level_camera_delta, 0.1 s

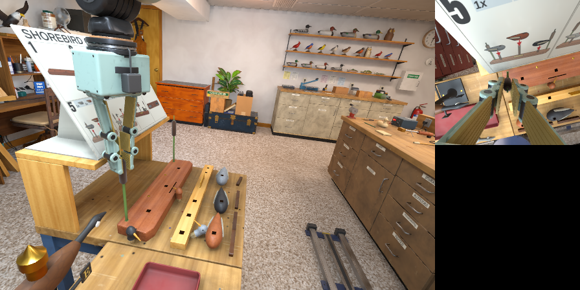R -207 245 458, 0 100 0, 52 0 86, 17. Camera 1254, 3 37 93, 100 -9 0

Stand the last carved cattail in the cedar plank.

R500501500500500500513
